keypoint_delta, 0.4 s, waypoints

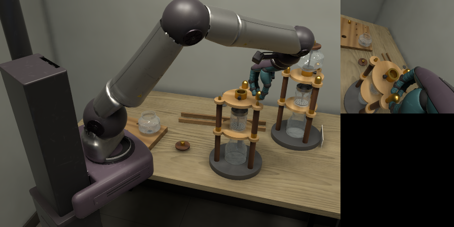R 263 523 963, -1 100 1, -38 -1 93, 14, tips 15 31 124, 24 60 125, 6 60 125, -10 42 56, -22 42 51. Base. Camera 848, -2 52 85, 100 3 0

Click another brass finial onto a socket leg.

R498502501496499513507499487t501512496i499493497m500493497r500500500l501499500
